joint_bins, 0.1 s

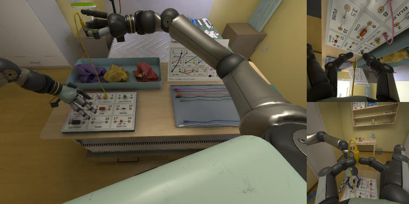R joints 72 33 -56 88 -33 31 162, 630 63 495, 7 100 1, 100 -7 0, 5, tips 0 -13 129, 23 91 139, 0 9 131, -23 82 143. L joints 97 50 -107 95 -52 20 -30, 590 182 176, 9 -49 -87, 98 18 0, 22, tips 0 21 145, 23 -102 129, 0 -19 147, -23 -103 129. Torso joints 768. Base. Head -19 54. Camera 125 -22 685, 55 -19 -81, -32 -95 0

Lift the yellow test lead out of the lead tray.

128 128 128 128 128 128 128 0 128 128 128 128 128 128 128 128 128 128 128 128 128 128 128 128 128 128 128 46 128 128 128 128 128 128 128 128 128 128 128 128 128 128 128 128 128 128
